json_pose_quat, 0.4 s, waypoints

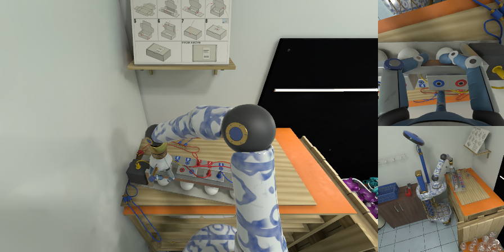R 407 268 995, 1 0 -100, 67 74 1, 56, tips 0 -36 144, 19 -5 137, -45 27 146. Base. Head 0 40. Camera 24 152 1607, 76 0 -64, 0 -100 0
{"arm": {"position": [0.407, 0.268, 0.995], "rotation": [0.003, 0.358, 0.934, 0.004], "gripper": 0.056, "thumb": [0.000, -0.036, 0.144], "index": [0.019, -0.005, 0.137], "middle": [-0.045, 0.027, 0.146]}, "base": [0.000, 0.000, 0.000], "head": [0.002, 0.700]}

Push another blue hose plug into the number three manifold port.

{"arm": {"position": [0.408, 0.268, 1.003], "rotation": [0.002, 0.349, 0.937, 0.003], "gripper": 0.040, "thumb": [0.000, -0.007, 0.132], "index": [-0.011, -0.006, 0.120], "middle": [0.014, -0.008, 0.112]}}
